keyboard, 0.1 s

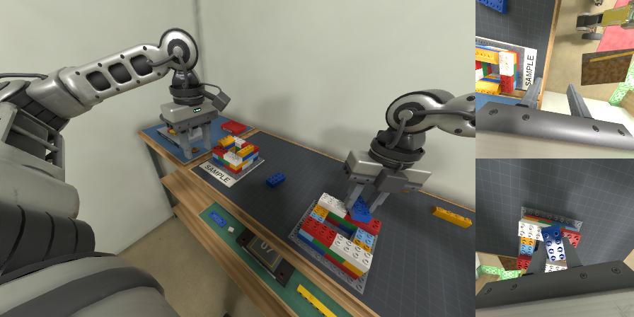R 275 294 228, -2 100 -6, 96 0 -29, 30. L -102 221 342, 0 100 0, -69 0 -72, 48. Base. Camera 406, 0 59 81, 100 0 0

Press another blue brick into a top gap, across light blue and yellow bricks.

R> a1 f1 s15 k1 e7 x30
